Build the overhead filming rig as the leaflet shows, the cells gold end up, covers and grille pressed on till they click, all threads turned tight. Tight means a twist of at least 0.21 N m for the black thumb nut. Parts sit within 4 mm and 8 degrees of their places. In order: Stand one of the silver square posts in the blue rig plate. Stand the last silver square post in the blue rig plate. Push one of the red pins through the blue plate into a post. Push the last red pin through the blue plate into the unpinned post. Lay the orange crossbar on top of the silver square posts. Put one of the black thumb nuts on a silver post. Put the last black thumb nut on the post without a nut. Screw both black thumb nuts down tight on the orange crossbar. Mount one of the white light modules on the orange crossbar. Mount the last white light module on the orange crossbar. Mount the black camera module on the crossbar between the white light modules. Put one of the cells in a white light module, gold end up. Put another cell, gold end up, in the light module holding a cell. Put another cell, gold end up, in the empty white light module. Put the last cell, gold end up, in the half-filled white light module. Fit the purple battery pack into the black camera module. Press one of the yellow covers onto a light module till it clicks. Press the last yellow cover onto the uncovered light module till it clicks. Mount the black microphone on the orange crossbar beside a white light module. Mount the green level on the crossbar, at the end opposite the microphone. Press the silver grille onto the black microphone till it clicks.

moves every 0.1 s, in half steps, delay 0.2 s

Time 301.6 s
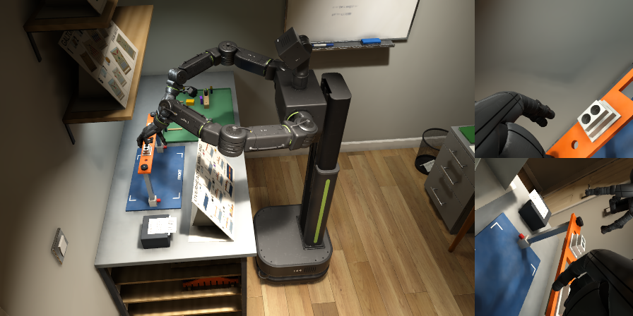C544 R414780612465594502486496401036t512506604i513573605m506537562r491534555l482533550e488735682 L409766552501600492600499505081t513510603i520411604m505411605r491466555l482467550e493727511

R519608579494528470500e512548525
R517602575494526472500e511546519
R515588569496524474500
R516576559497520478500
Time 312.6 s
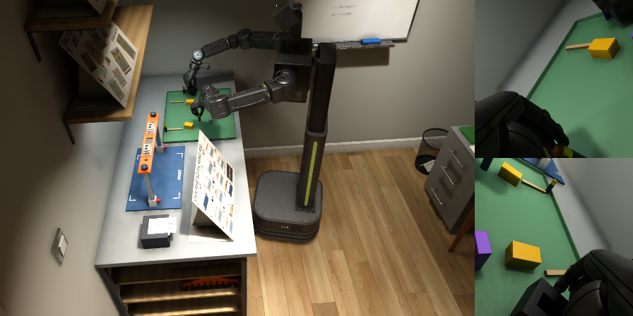C544 R427828750500600501434500425022t513514605i513561605m506537555r492534550l482534545e512761772 L442827682500600500591500459006t513472604i520453605m506454605r492466551l483467546e478756602

R509382423498546500500e506388511 L449376454500502500500
R511384413498552500500 L442376449
R510384407498554500500 L438374446500502500500t502488496r500499499l500499499
R512390406498554500500t500514497r500501499e489388461 L437378444
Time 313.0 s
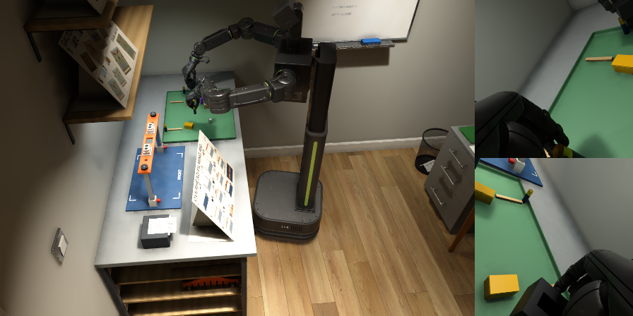C544 R428812743500600501422500438023t513514605i512561605m506538553r492535548l482535543e514746777 L437810678500600500591500459006t512472604i520453605m505454605r492466549l482467544e479746597

R510396409498552500500e488404453 L439384446500502500500
R510404419498548500500e487422451 L444394451
R508416430500542500500 L452406458r500499499l500499499
R506430444500536500500 L461422466
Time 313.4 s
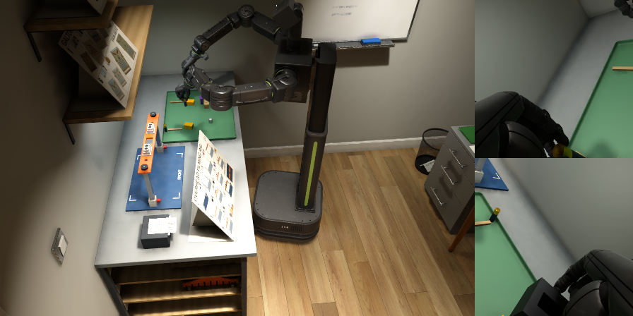C544 R429795728500600501407500462023t512514604i512561605m506538553r492536547l482535543e513727772 L427791669500600501591500458006t513472604i520453605m505454605r492465548l482466543e482737591

R504444457500528500500 L471438475
R505460471500518500500 L483458483
hold
hold
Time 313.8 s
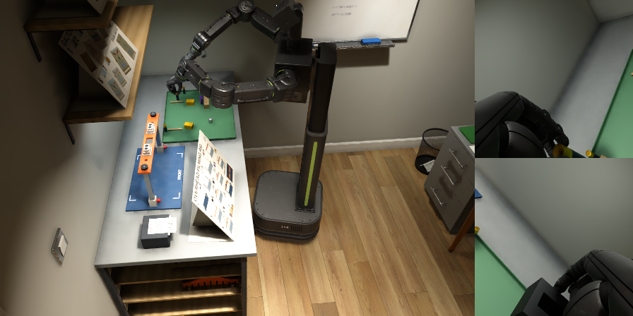C544 R430783718500600501401500483023t512514604i512561605m506538553r492536547l482535543e512717765 L420777663500600501591500458006t513472604i520452605m505454605r492465547l482465542e483732590

hold
hold
hold
hold
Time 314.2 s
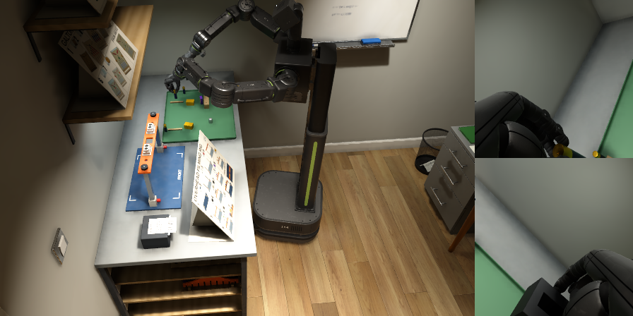C544 R430780716500600501401500487023t512514604i512561605m506538553r492536547l482535543e511716764 L418775662500600501591500458006t513472604i520452605m505454605r492465547l482465542e483731590

hold
L504498501
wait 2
B500502501
B500509504
B499519508
B498530512
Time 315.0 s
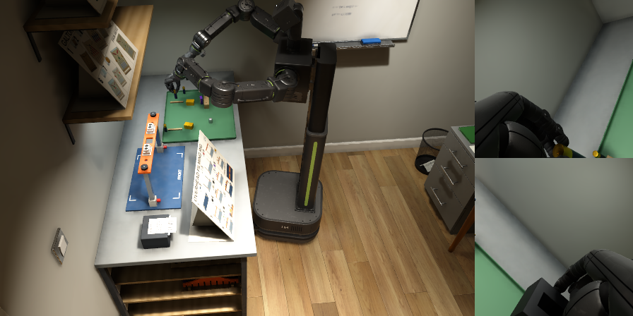C544 R430780716500600501401500486023t512514604i512561605m506538553r492536547l482535543e511716763 L418775662500600500591500458006t513472604i520452605m505454605r492465547l482465542e483731589

B498540516
B497548520
L501500494500502500500 B497555523
B496560525
